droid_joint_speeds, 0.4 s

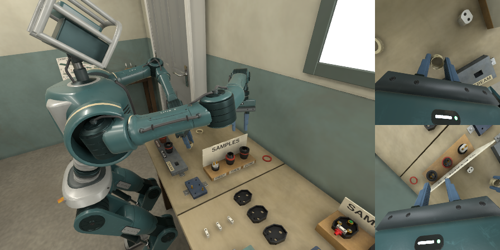R joints 100 23 -100 68 -84 102 -18, 545 -187 172, -12 -23 -97, -88 48 -1, 38. L joints 97 15 -115 112 -106 58 -123, 383 -20 41, 19 -18 -97, -72 -70 0, 33. Torso joints 339. Base. Camera 103 -684 598, 33 79 -53, 90 -43 -8

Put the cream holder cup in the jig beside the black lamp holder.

[0.00, 0.00, 0.00, 0.00, 0.00, 0.00, 0.00, 0.66, 0.03, -0.25, 0.14, 0.11, -0.05, 0.33, 0.97, 0.80, 0.000, 0.000, 0.000, 0.000]
